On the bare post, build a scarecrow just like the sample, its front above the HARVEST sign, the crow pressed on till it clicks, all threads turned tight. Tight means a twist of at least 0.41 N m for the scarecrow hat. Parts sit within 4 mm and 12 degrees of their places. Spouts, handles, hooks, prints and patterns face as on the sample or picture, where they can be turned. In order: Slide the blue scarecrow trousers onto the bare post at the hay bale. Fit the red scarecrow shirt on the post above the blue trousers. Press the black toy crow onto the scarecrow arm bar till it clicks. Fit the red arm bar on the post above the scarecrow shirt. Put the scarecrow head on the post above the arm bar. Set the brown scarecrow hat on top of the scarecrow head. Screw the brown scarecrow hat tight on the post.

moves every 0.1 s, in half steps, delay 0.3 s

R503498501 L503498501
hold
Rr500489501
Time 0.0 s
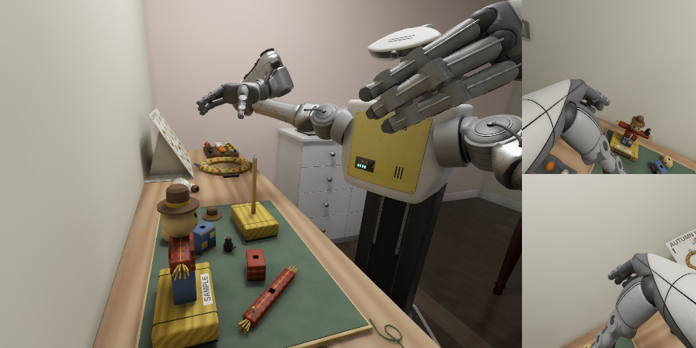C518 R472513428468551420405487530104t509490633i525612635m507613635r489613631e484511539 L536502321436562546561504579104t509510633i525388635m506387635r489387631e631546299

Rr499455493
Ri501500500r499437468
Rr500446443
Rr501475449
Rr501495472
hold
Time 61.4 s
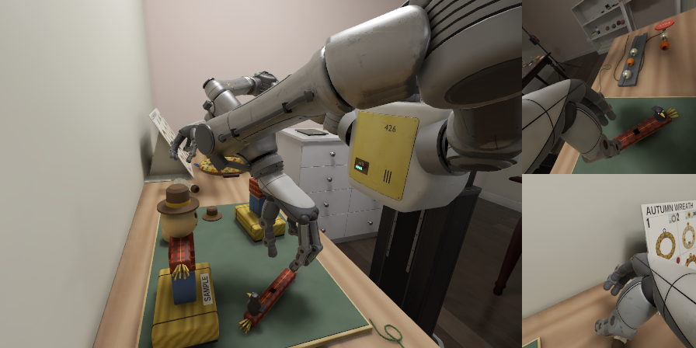C518 R434555454473586456415500552050t513518634i526584636m507583636r489543571e503494541 L513570343495600492418500557032t515474634i525426635m507426635r489456571e547487308

hold
hold
L502498499
hold
L502500499
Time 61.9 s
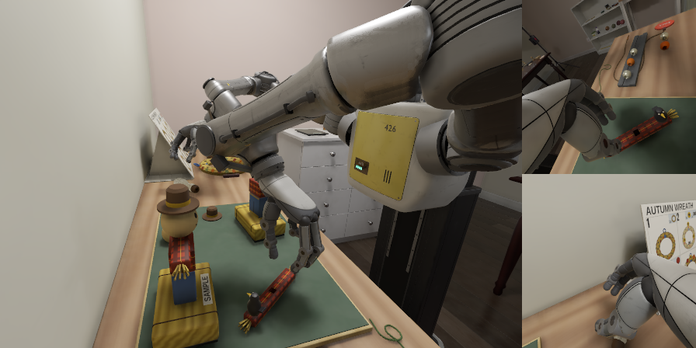C518 R434555454473586456415500552050t513518634i526584636m507583636r489543571e503494541 L513570343495600492418500557032t515473634i525425635m507425635r489456572e547487308

L503506501
L501514502
L501528502e487514506
L500540500e483520507
L500542500
L500536500t500498500i500502500m500501500
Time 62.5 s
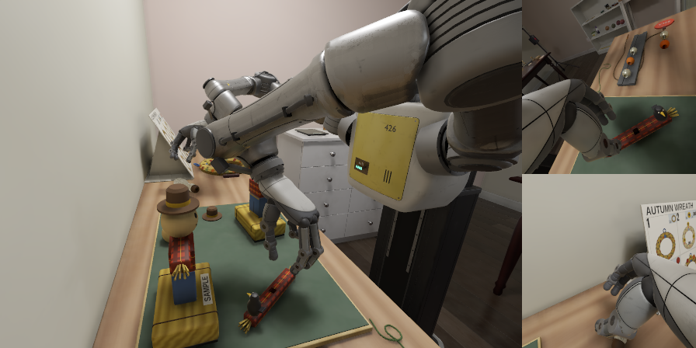C518 R434555454473586456415500552050t513518634i526584636m507583636r489543571e503494541 L513572343495600492418500557032t515473634i525425635m507425635r489456572e546489308

L501526497t501495500i500505500m500505500
L501516497t501495500
L504508499t501495500i500505500m500505500
Lt501496500i500505500m500505500
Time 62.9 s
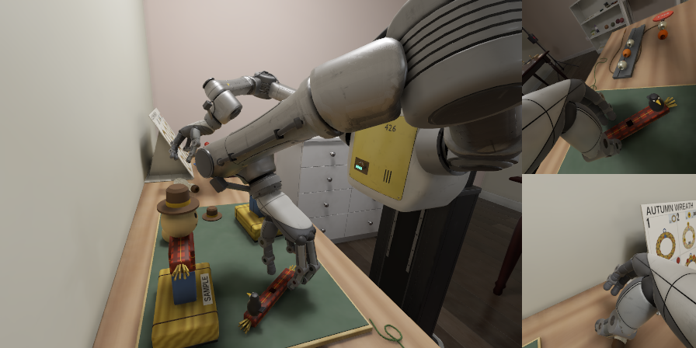C518 R434555454473586456415500552050t513518634i526584636m507583636r489543571e503494541 L512580344495600492418500557032t515473634i526425635m507425635r489456572e544493309

Lt500499500i500505500m500505500
Lt500497499i500501499m500501499
Lt501490497i499503498m500502498r500500498
Lt502482495i499505498m500505497r500500497
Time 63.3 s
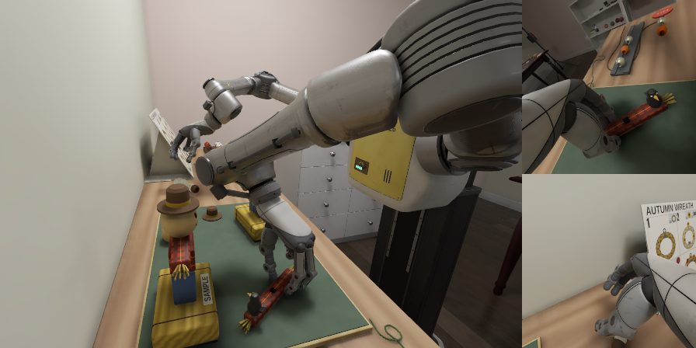C518 R434555454473586456415500552050t513518634i526584636m507583636r489543571e503494541 L512583343495600492418500557021t515468634i526431636m507431635r489456572e543494309

L502498499t502482495i499508498m499507497r500500497
L502490499502502499500t501484495r500500497
L503480501502504499500t501485495m499508497r500500497
L504468507500510500500t501485495i499509497r500500497
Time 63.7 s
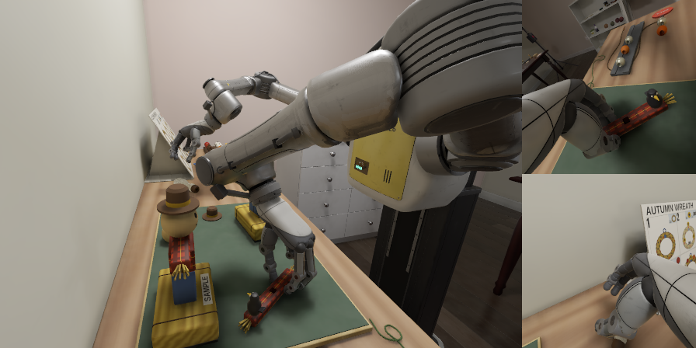C518 R434555454473586456415500552050t513518634i526584636m507583636r489543571e503494541 L512583343495600492418500557019t516466634i526431635m507431635r489456570e543494309

L506458513498520501500t501485495r500500497
L506456519500530500500t501485495r500499497
L509460522500534500500t501484496r500499497
L509466522500538500500t501484495r500499497
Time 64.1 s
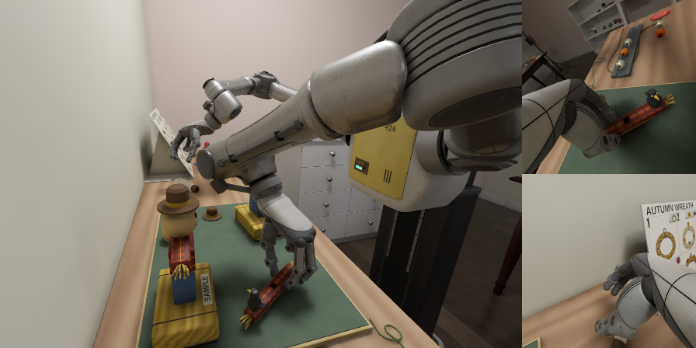C518 R434555454473586456415500552050t513518634i526584636m507583636r489543571e503494541 L513578344495600493421500562018t516466634i526432635m506431635r489456566e544490310

L508470525500538500500t501484495r500499497
L508474525500538500500t501484495m500507498e500472519
L508474525500538500500t501484495r500499499
L508472525500538500500t501484495r500499499
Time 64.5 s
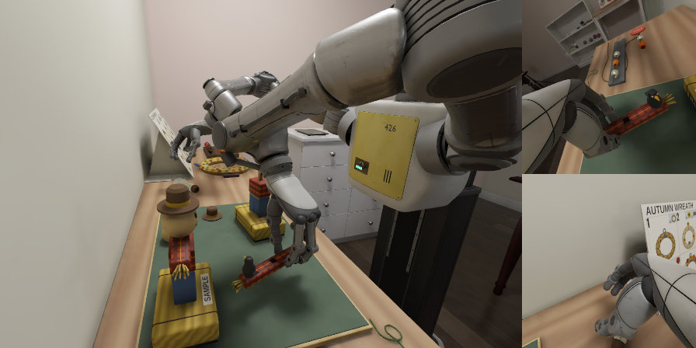C518 R434555454473586456415500552050t513518634i526584636m507583636r489543571e503494541 L514570349493600495440500580018t516467634i526432635m506432635r489455562e545484312

L506468525500536500500t501484495i498508498
L502466527500536500500t501484495
L500462527500538500500t501484495
L499456530500538500500t501484495
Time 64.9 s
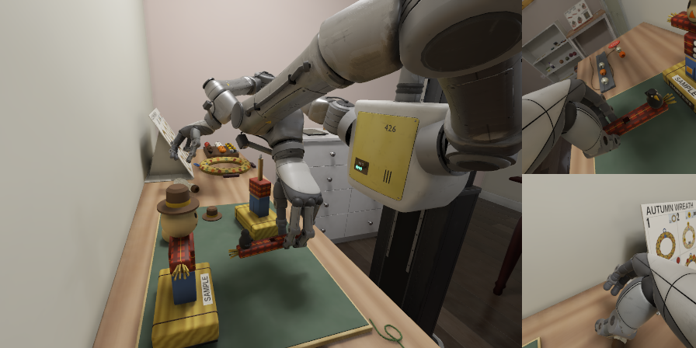C518 R434555454473586456414500552050t513518634i526584636m507583636r489543571e503494541 L515565354492600497462500592018t516467634i526432635m507432635r489454560e546479315

L497450530500538500500t501484495m500507497
L493444531500538500500t501484495
L490438535501538502500t500484495
L484430536503536501500t500484495e523462512
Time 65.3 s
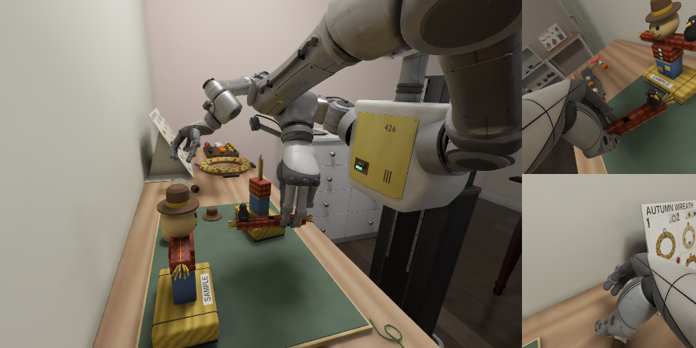C518 R434555454473586456415500552050t513518634i526584636m507583636r489543571e503494541 L514557361492600499489500599019t516466634i525432635m507432635r489454560e547473317

L482426537502538499500t500484495
L484430536500538500500t500484495
L483438534501538502500t500484495
L485448534501538502500t500484495
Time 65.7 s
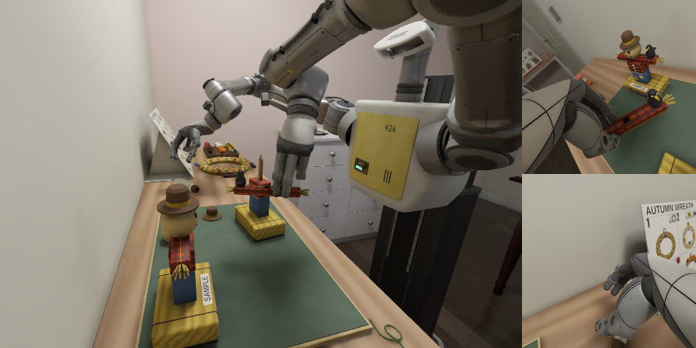C518 R434555454473586456414500552050t513518634i526584636m507583636r489543571e503494541 L511542369492600502520500598018t516466634i525432635m507432635r489454560e553464320

L489458533500538500500t500484495
L490468530500538500500t500484495
L494476527501538502500t500484495
L496486526503536501500t500484495
